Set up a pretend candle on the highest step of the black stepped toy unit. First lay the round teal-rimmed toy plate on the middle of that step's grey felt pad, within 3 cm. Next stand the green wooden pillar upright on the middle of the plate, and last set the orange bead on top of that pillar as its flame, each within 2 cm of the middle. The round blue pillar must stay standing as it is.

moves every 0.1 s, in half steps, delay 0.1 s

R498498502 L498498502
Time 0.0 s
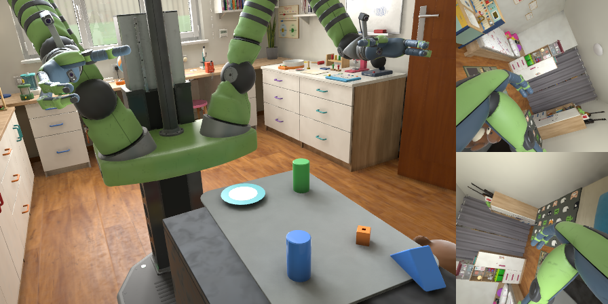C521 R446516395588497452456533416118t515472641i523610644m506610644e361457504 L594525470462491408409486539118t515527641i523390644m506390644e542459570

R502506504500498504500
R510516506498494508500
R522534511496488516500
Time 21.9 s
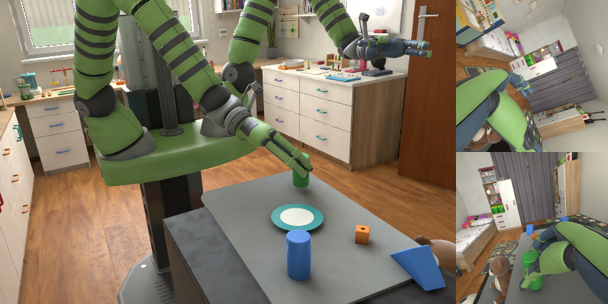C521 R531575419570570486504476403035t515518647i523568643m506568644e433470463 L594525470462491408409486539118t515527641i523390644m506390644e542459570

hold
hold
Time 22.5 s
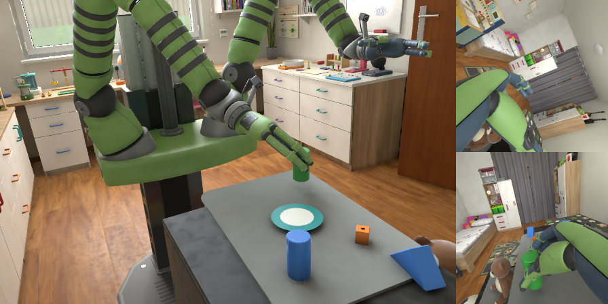C521 R531572419570570486504476403035t515518647i523568643m506568644e431468465 L594525470462491408409486539118t515527641i523390644m506390644e542459570

R492498486
R487496468
R480494441
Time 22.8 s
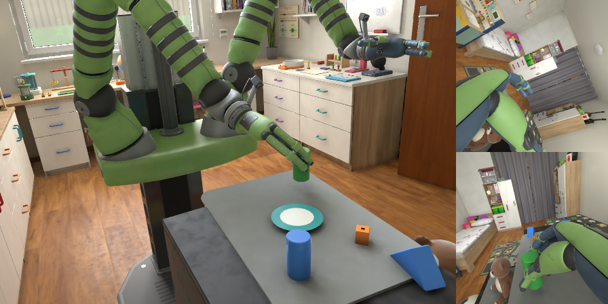C521 R531572419570570486504476403035t515518647i523568643m506568644e431468465 L594525470462491408409486539118t515527641i523390644m506390644e542459570

R478492419
R473492399
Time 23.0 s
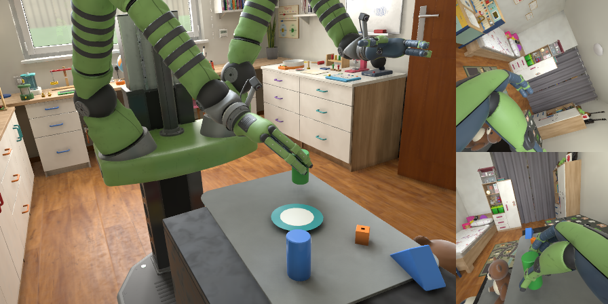C521 R530572415570570486504476403035t515518647i523568643m506568644e430469463 L594525470462491408409486539118t515527641i523390644m506390644e542459570

R469492391
R471494399
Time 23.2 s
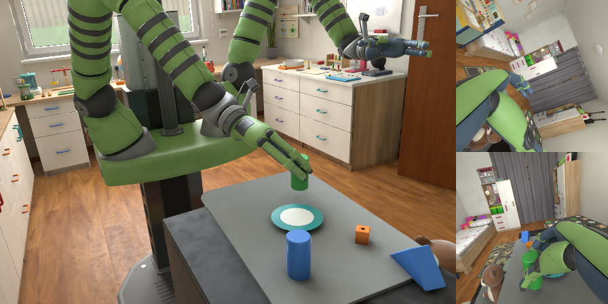C521 R528572407570570486504476403035t515518647i523568643m506568644e427470460 L594525470462491408409486539118t515527641i523390644m506390644e542459570

R473498417
R482510447
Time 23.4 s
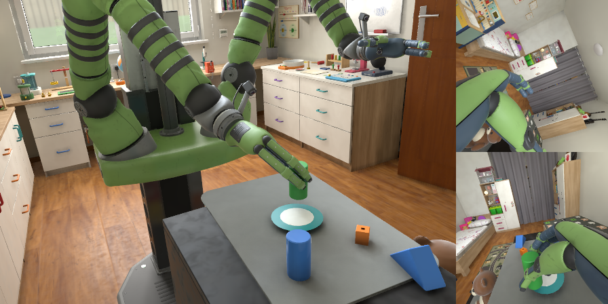C521 R525571397570570486504476403035t515518647i523568643m506568644e425471456 L594525470462491408409486539118t515527641i523390644m506390644e542459570

R489522472
R496526490
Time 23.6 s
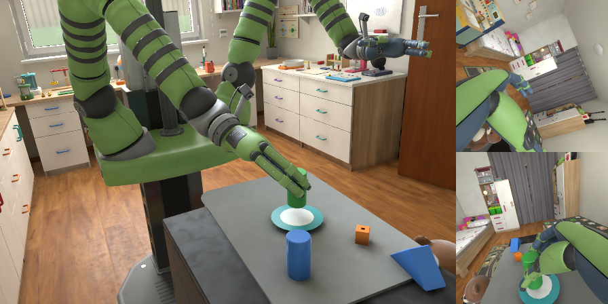C521 R524572391570570486504476403035t515518647i523568643m506568644e423472453 L594525470462491408409486539118t515527641i523390644m506390644e542459570

R498524498
hold
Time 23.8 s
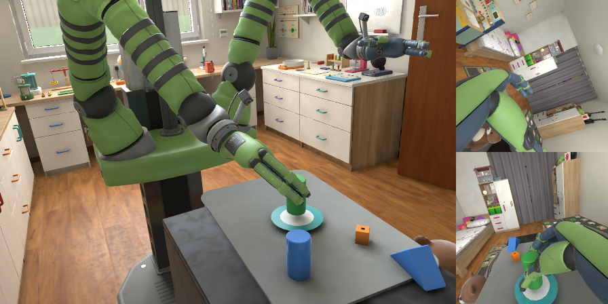C521 R523574390570570486504476403035t515518647i523568643m506568644e424474452 L594525470462491408409486539118t515527641i523390644m506390644e542459570

R498506502
hold
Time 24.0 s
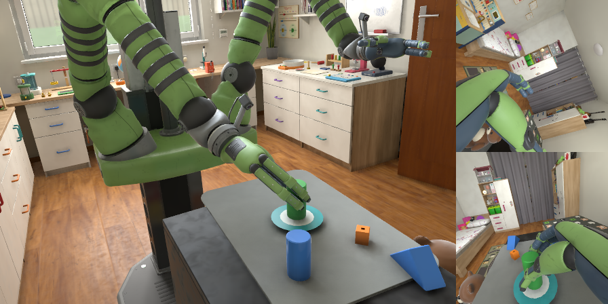C521 R523576390570570486504476403035t515518647i523568643m506568644e425475451 L594525470462491408409486539118t515527641i523390644m506390644e542459570

hold
Rt501503500i500497499m500498499
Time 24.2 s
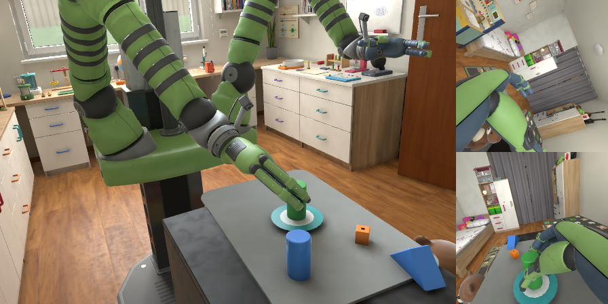C521 R523576390570570486504476403035t515518647i523568643m506568644e425475451 L594525470462491408409486539118t515527641i523390644m506390644e542459570

Rt499500500i500500501m500499500
Rt500499500i500501500m500501500
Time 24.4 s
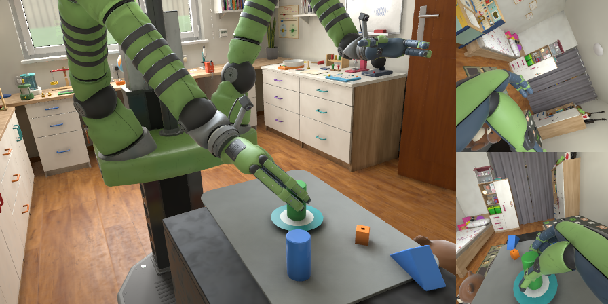C521 R523576390570570486504476403035t516518647i523568643m506569644e425475450 L594525470462491408409486539118t515527641i523390644m506390644e542459570

Rt500499500i500502500m500502500
Rt500498500i500502499
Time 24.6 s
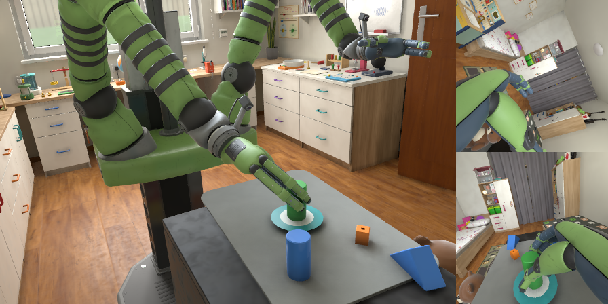C521 R523576390570570486504476403038t515516647i523569644m506570644e425475450 L594525470462491408409486539118t515527641i523390644m506390644e542459570

Rt500497500i500503500m500503500
Rt500489499i500508500m500507500
